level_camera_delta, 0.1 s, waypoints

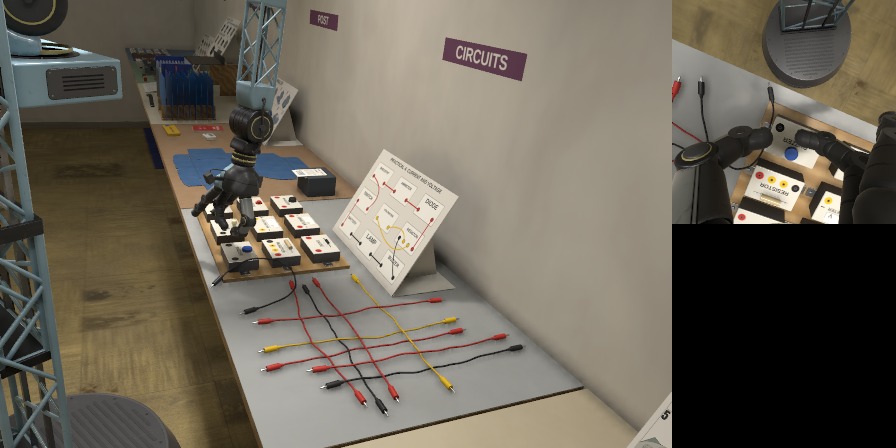R -224 589 1284, -16 98 -15, -66 1 75, 26, tips 0 -26 157, 30 121 160, 0 23 161, -30 123 158. Base. Camera 712, 3 39 92, 100 -8 0

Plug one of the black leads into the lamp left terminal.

R500547466494492524498t500501501i500503497m500499500r500502499
